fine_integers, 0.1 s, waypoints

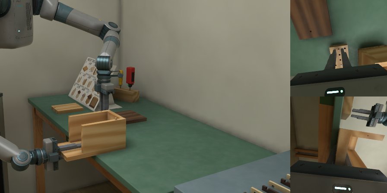R 445 -196 9, 80 60 0, 0 0 100, 18. L 483 71 81, 0 0 -100, 61 -79 0, 20. Base. Camera 812 -1563 599, -8 97 -25, 100 9 3
44543,-19632,901,8324,16641,16655,1780,48290,7104,8112,-29687,-10192,-64,2000,0,0,0

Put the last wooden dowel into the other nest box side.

44640,-19682,952,8185,16500,16739,0,48287,6981,6614,-29747,-10084,-97,2000,4,-7,0
